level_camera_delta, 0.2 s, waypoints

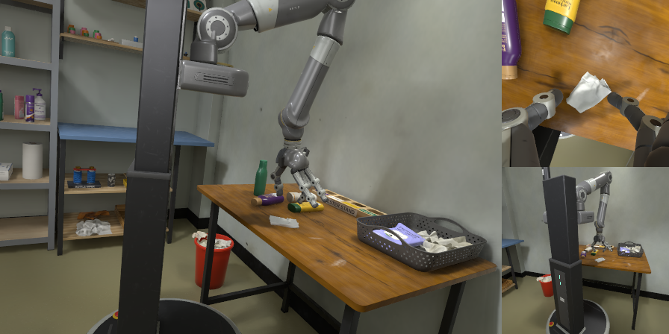R 183 307 1165, 13 98 13, 72 0 -70, 69, tips 0 -47 175, 30 125 157, 0 45 178, -30 125 157. Base. Camera 1162, 3 19 98, 99 -13 0

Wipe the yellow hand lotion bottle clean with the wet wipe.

R494515484497495504501t500500500i500500500m500500500r500500500 B500500500
